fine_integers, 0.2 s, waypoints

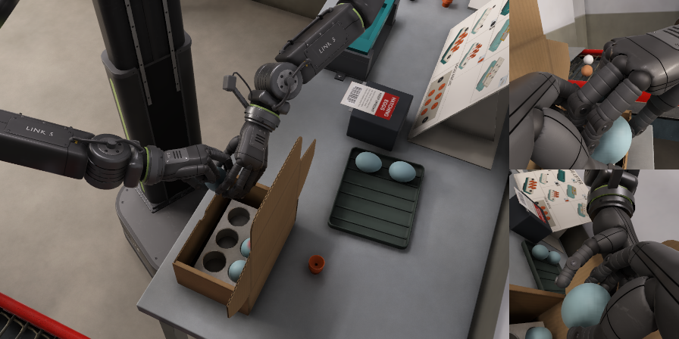R 428 -130 173, 34 41 -85, 18 85 49, 38, tips 13 14 104, 20 64 105, 5 64 106, -8 34 49, -18 34 44. L 432 -122 174, -16 -64 -75, -88 44 -18, 53, tips 12 -6 105, 18 -72 106, 3 -72 106, -10 -71 102, -23 -74 92. Base. Camera 922 -400 989, -47 34 -82, 58 81 0
42839,-13009,17326,3827,27441,6815,3810,1285,1363,10448,2020,6449,10549,529,6418,10553,-835,3414,4856,-1785,3412,4373,43247,-12178,17426,12749,-22154,6838,5275,1228,-645,10468,1815,-7185,10574,332,-7176,10553,-1034,-7100,10240,-2338,-7373,9214,0,0,0

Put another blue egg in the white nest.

42788,-13428,17900,3827,27441,6817,2332,1294,2568,10245,1977,5993,10460,526,5750,10385,-846,3443,4815,-1748,3416,4352,43248,-11327,17246,12845,-22263,6828,5357,1237,-616,10466,1811,-7217,10572,337,-7179,10554,-1030,-7213,10231,-2316,-7398,9212,7,44,-13
